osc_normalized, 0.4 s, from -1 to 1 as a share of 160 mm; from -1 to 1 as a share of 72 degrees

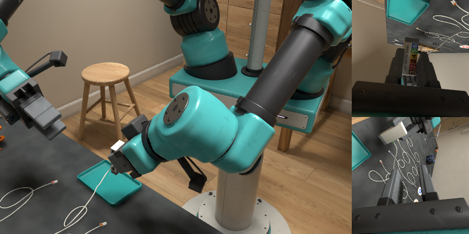R 734 -143 996, 14 93 -33, 37 27 89, 30. L 701 -11 950, -9 -76 -65, 100 -5 -7, 24. Camera 1086 300 1330, -75 -41 -52, -48 88 0

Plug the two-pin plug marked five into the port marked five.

[0.000, -0.015, 0.009, 0.000, 0.000, 0.000, 0.37, -0.096, -0.128, -0.081, 0.151, -0.362, -0.160, 1.00]
